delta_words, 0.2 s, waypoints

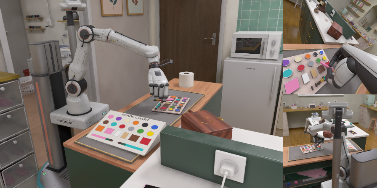R 103 480 1251, 0 100 0, 19 0 -98, 0, tips 24 53 155, 26 78 156, 10 64 89, -15 61 80, -31 59 72. Base. Camera 535, -1 33 95, 100 4 0

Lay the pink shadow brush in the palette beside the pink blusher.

R right 5 up 1 away 22 ccw 9t501503498i500496498m500500500r500500500l501500500
